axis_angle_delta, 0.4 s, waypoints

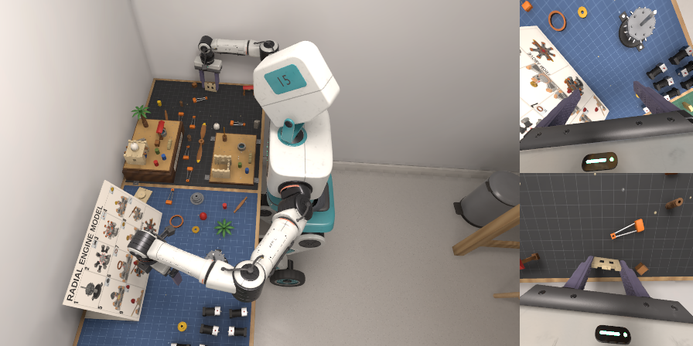R 454 -591 33, 0 0 -100, 99 -16 0, 62. L 480 421 168, 0 0 -100, -88 47 0, 128. Base. Camera 185 723 1314, -1 -53 -85, -100 -5 4

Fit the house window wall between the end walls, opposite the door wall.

right position: -0.2 0.5 1.1; rotation: 0.00 0.01 -1.00 2.0; gripper: 5.2
base: 0.0 0.0 0.0
